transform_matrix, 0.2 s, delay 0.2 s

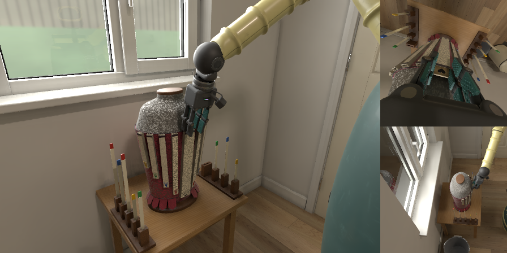R 621 64 360, 30 1 -95, -2 100 0, 34. Base. Camera 57 496 627, 75 -56 -35, -60 -80 0
matrix: -0.954 -0.020 0.300 0.621 -0.019 1.000 0.006 0.064 -0.300 0.000 -0.954 0.360; gripper: 0.034
base: 0.000 0.000 0.000

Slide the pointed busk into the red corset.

matrix: -0.954 -0.018 0.300 0.622 -0.017 1.000 0.006 0.064 -0.300 0.001 -0.954 0.359; gripper: 0.049
